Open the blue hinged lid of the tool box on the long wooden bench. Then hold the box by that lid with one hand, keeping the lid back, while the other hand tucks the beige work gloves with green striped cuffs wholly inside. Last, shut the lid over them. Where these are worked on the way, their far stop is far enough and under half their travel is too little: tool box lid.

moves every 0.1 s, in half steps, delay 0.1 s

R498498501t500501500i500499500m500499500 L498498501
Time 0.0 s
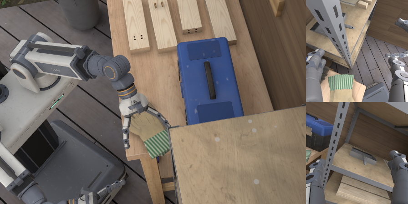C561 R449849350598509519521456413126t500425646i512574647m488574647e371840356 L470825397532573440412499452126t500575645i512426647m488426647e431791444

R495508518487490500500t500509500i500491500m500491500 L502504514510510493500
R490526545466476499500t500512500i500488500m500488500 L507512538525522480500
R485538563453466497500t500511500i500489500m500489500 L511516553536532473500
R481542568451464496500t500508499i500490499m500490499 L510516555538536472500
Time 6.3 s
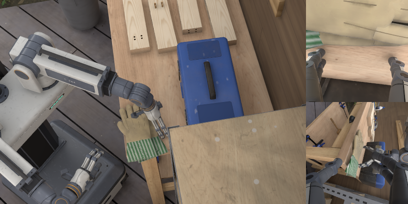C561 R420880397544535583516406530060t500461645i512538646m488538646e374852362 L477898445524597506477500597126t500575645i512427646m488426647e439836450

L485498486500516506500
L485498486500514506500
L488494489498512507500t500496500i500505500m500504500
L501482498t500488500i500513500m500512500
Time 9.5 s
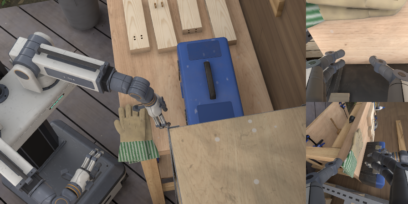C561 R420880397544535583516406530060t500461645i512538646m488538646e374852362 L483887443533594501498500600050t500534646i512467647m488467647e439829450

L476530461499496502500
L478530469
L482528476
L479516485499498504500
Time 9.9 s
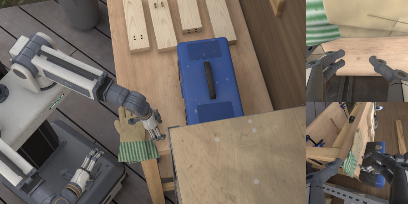C561 R419880397544535583516406530060t500461645i512538646m488538646e374852362 L477894434531595502495500600050t500534646i512467647m488467647e436834443

L475502493499498511500
L472500498498500515500
L475500499498502515500
L484498501i500499500
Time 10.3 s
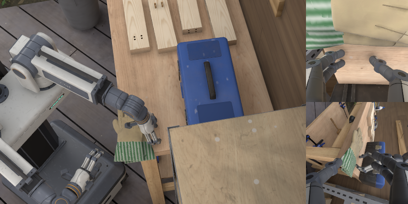C561 R419880397544535583516406530060t500461645i512538646m488538646e374852362 L472897431524597501494500600050t500534646i512467646m488467647e435835441

hold
L498498501
hold
L502494501
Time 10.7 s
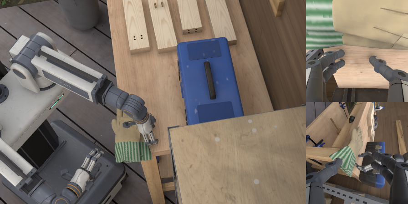C561 R419880397544535583516406530060t500461645i512538646m488538646e374852362 L470897430521598501494500600050t500534646i512467646m488467647e435835441

L517478514
L531462528501500496500
L537456541500502492500
L536458550501504489500
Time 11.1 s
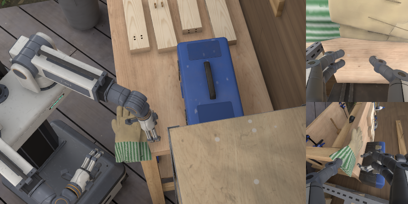C561 R420880397544534583516406530060t500461645i512538646m488538646e374852362 L473893433522598501494500600050t500534646i512467646m488467647e437832443

L540462557500504487500
L543464560500504485500
L545464562502504485500
L543464562502504485500
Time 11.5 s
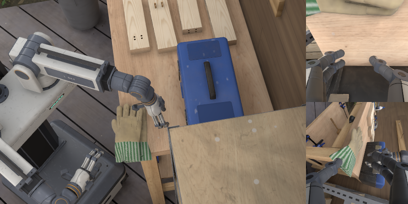C561 R419880397544534583516406530060t500461645i512538646m488538646e374852361 L481886443529596500497501600050t500534646i512467646m488467647e440827453

L538466560502504485500
L532470553500504487500
L523478541500502492500
L516484533500502494500
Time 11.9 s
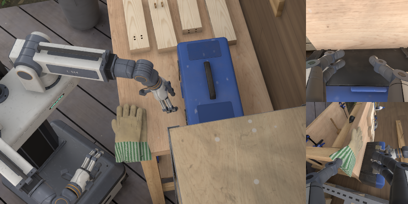C561 R420880397544534583516406530060t500461645i512538646m488538646e374852362 L491879456539592500500500600050t500534646i512467646m488467647e443823463

L512488526
L514492519501500496500
L527498513500500487500
L542502508500500477500
